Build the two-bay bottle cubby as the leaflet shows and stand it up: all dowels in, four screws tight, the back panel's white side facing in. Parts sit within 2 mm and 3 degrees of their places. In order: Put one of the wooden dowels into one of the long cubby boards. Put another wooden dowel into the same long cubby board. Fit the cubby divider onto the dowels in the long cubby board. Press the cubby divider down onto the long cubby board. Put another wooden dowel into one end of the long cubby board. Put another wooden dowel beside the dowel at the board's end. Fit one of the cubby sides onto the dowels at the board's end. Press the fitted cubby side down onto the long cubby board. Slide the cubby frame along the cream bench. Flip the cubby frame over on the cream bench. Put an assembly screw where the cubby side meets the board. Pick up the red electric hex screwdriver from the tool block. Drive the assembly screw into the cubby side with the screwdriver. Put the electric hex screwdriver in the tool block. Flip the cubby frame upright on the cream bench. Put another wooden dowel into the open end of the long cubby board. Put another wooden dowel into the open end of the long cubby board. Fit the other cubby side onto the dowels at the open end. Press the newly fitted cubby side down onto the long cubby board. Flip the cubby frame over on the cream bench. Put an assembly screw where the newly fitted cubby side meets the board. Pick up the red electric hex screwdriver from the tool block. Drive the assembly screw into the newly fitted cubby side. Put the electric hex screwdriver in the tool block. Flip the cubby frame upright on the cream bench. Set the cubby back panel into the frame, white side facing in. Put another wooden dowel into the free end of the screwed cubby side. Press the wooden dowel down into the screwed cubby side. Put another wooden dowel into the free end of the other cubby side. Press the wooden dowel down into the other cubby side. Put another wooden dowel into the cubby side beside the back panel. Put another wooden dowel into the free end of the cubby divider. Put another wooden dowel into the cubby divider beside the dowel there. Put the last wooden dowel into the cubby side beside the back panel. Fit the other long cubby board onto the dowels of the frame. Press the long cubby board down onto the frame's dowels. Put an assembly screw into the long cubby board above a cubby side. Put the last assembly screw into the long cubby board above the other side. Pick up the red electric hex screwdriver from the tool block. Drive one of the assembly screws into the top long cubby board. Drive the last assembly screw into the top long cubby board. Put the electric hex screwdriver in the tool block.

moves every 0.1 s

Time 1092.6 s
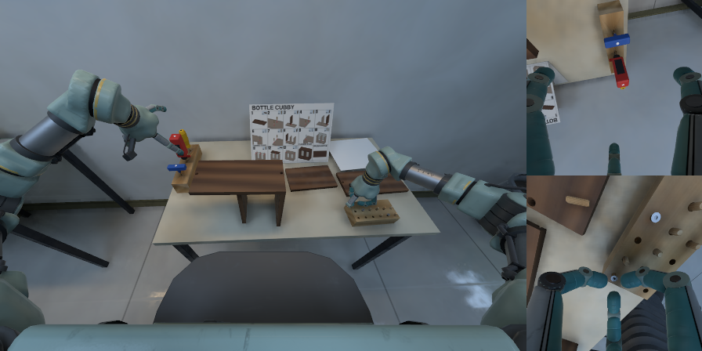C549 R595654350500600500508500400020t500482633i516509632m484509632e625576289 L417584372491580560408515465142t500589643i577456643m424456643e374564293 E500549

R500515499
hold
R499502499
hold
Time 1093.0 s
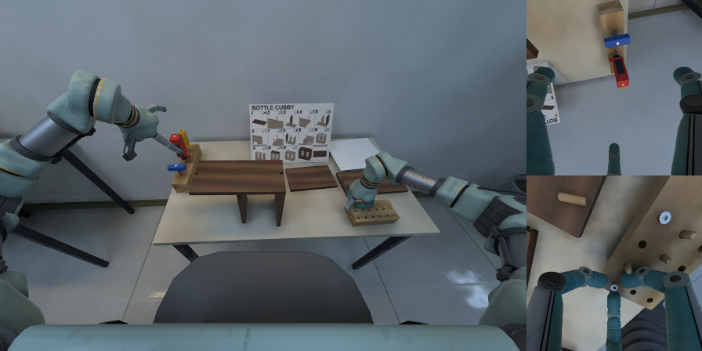C549 R595658350500600500508500400020t500482632i516509632m484509632e624578289 L417584372491580560408515465142t500589643i577456643m424456643e374564293 E500549

hold
Rt500505500i496498500m504498500
hold
hold
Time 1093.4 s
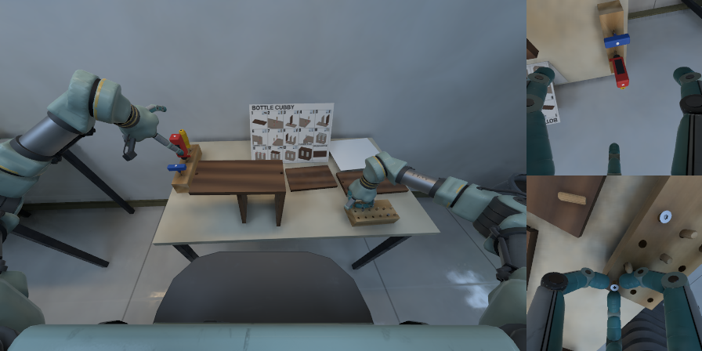C549 R595658350500600500508500400014t500485632i513507632m487507632e624578289 L417584372491579560408515465142t500589643i577456643m424456643e374564293 E500549

Rt500504500i496498500m504498500
Rt500504500i496498500m504498500
Rt500504500i496498500
Rt500499500i499500500m501500500
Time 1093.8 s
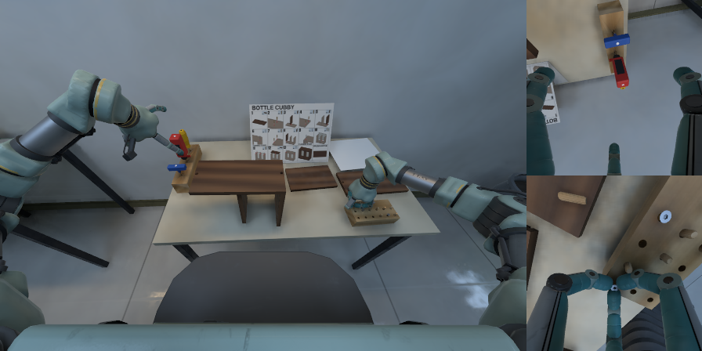C549 R595658350500600500508500400007t500489633i510506633m490506633e624578289 L417584372491580560408515465142t500589643i577456643m424456643e374564293 E500549

Rt500507494i489494491m511494491
Rt500516487i479488479m521488479
Rt500521481i474485470m526485470
R500493499t500519484i476486474m524487474
